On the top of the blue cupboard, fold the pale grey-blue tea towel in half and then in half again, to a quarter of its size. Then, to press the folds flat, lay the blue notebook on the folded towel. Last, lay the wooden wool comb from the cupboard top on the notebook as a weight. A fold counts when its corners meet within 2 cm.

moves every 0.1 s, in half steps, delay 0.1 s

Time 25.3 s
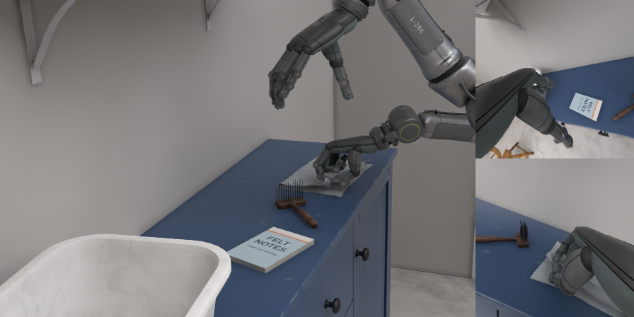C518 R549646639457588482414466539000t519547627i523562628m508553575r488551567l474550560e680615652 L530567554500600500599500516114t518513647i525376648m505376649r485375645l467377622e614574544

R526500484
R519502489
hold
hold
hold
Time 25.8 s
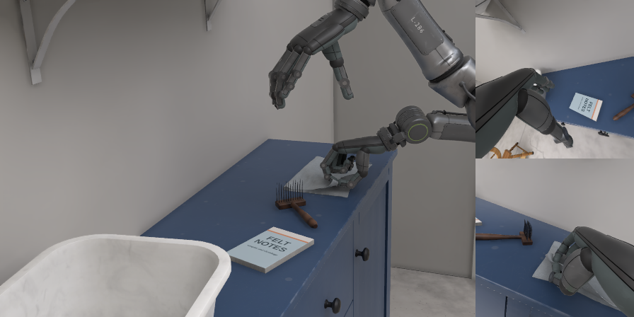C518 R553646637456588482414466539000t519547627i523562628m508553575r488551567l474550560e684615649 L530567553500600500599500516114t518513647i525376648m505376649r485375645l467377622e614574544

hold
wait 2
Rt504518489i503483489m500500501r500500501l500500501
Rt503508495i502493495m500498504r500497503l500500503
Rt502497500i499505500m499499508r500497508l501499505
Rt501493501i497510501r500498510l501498505
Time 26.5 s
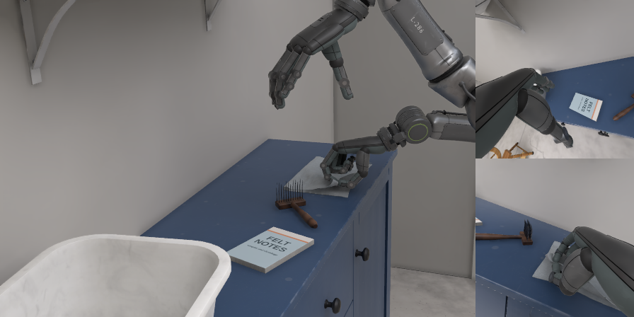C518 R553646637457588482414466539000t519546627i524563628m508552577r488549569l473550562e684615649 L530567553500600500599500516114t518513647i525376648m505376649r485375645l467377622e614574544

Rt502492502i497511502m500500507l501498504
Ri498507501m500500507r500500505l500499502
Rt500498500i500501500m500499504l500500502
Ri500499500m500500503l500500502
hold
